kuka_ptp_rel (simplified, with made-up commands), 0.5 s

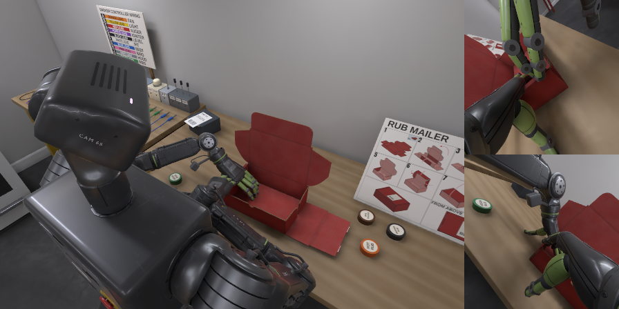R joints 35 7 -75 118 -7 -92 58, 361 100 76, 22 9 -97, 91 35 24, 96, tips 15 -12 123, 21 106 124, 5 108 125, -12 107 122, -28 104 102. L joints 39 32 -45 85 79 -71 -61, 475 120 -1, 7 -2 -100, -2 100 -3, 96, tips 15 36 106, 21 -130 107, 3 -130 108, -12 -131 105, -31 -125 83. Torso joints 427. Base. Camera -103 -349 797, 60 49 -64, 59 -80 -6

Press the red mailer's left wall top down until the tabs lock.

R: PTP_REL {A1 2.45, A2 -3.31, A3 0.65, A4 9.14, A5 1.61, A6 -12.44, A7 -1.10}
R: SET_middle({middle_x -0.2, middle_y 12.6, middle_z -0.6})
L: PTP_REL {A1 0.43, A2 0.13, A3 0.01, A4 1.36, A5 -0.22, A6 -0.54, A7 1.50}
L: SET_middle({middle_x 1.2, middle_y 0.0, middle_z 0.0})
